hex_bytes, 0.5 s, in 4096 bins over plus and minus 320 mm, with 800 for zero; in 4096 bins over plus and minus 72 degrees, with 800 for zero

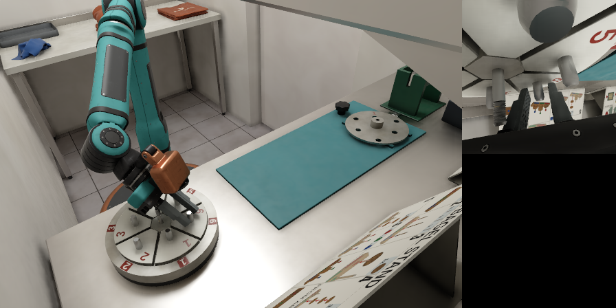R -132 516 457, 71 65 -28, 37 0 93, 28. Camera 583, -5 61 79, 100 7 0

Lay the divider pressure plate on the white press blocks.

78180179A800800800B08
